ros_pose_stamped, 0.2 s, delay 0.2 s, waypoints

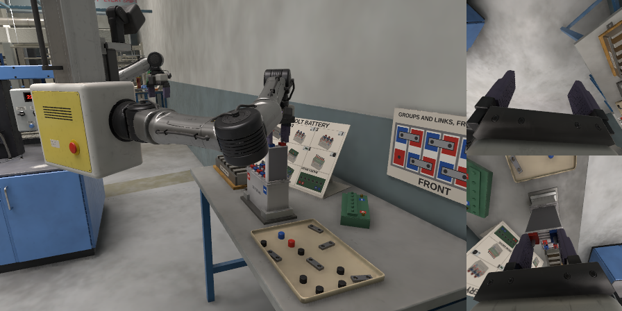R 280 -545 269, 1 1 -100, -78 63 0, 45. L 548 233 367, 0 0 -100, 0 -100 0, 94. Base. Camera -563 -929 477, 81 52 -27, 54 -84 -3
right_pose: {position: {x: 0.2798, y: -0.5446, z: 0.2694}, orientation: {x: -0.432, y: 0.902, z: 0.002, w: 0.004}}
right_gripper: {position: 0.0448}
left_pose: {position: {x: 0.5480, y: 0.2328, z: 0.3670}, orientation: {x: -1.000, y: 0.000, z: 0.000, w: 0.001}}
left_gripper: {position: 0.0940}
base: {forward: 0.0000, left: 0.0000, turn_left: 0.000}

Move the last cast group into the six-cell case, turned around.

right_pose: {position: {x: 0.2809, y: -0.5451, z: 0.1996}, orientation: {x: -0.439, y: 0.899, z: -0.001, w: -0.002}}
right_gripper: {position: 0.0358}
left_pose: {position: {x: 0.5483, y: 0.2323, z: 0.3676}, orientation: {x: -1.000, y: 0.000, z: 0.000, w: 0.000}}
base: {forward: 0.0001, left: 0.0002, turn_left: 0.001}
